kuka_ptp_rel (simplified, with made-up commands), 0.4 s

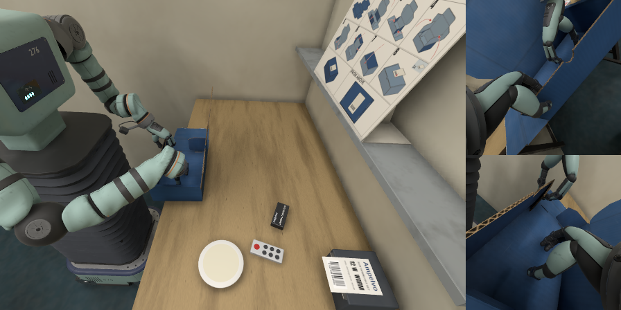R joints 38 24 -38 86 88 -85 -22, 442 -46 816, 0 -3 -100, 5 100 -3, 49, tips 12 9 105, 18 71 105, 3 69 105. L joints 10 14 -39 125 27 -111 74, 358 73 850, 0 0 -100, -99 10 0, 5, tips 13 -33 101, 17 -51 103, 4 -49 102. Torso joints 287. Base. Camera 619 -539 1405, 1 73 -68, 100 2 3

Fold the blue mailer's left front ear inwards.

R: PTP_REL {A1 -0.02, A2 0.03, A3 0.00, A4 0.07, A5 -0.01, A6 0.00, A7 0.03}
R: GRIP(48.3)
R: SET_index({index_x 0.1, index_y -1.2, index_z -1.1})
R: SET_middle({middle_x 0.9, middle_y 2.6, middle_z -0.9})
L: PTP_REL {A1 0.11, A2 0.54, A3 -0.31, A4 0.26, A5 0.47, A6 0.48, A7 -0.86}
L: GRIP(0.0)
L: SET_thumb({thumb_x 1.3, thumb_y -5.0, thumb_z -1.3})
L: SET_index({index_x -0.3, index_y 5.8, index_z -1.1})
L: SET_middle({middle_x -0.1, middle_y 5.2, middle_z -0.6})
